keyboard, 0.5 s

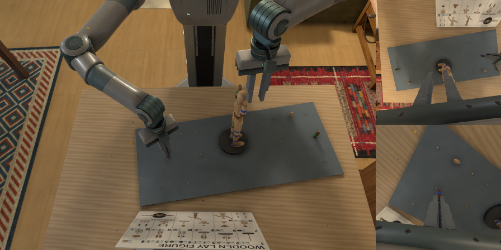R -136 988 430, 8 99 -12, 83 0 55, 5. L 162 705 476, 2 99 -13, -99 0 -13, 26. Base. Camera 1089, -5 88 48, 100 6 0

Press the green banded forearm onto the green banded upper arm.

R> d62 r90 w9 q1 x5 L> d93 f55 w10 k1 e1
